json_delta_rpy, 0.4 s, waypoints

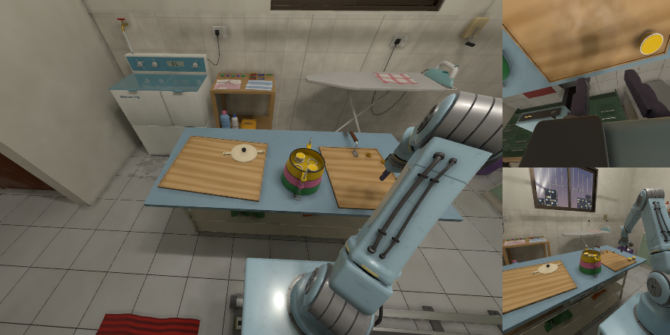R 473 -337 140, 0 1 -100, -10 -100 -1, 51. Base. Camera 19 188 675, 67 3 -74, 4 -100 0

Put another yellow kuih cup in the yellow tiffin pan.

{"arm": {"position": {"x": -14.5, "y": -102.9, "z": -54.7}, "rotation": {"roll": -0.3, "pitch": 0.0, "yaw": -12.8}}, "base": {"forward": 0.0, "left": -0.2, "turn_left": 0.0}}
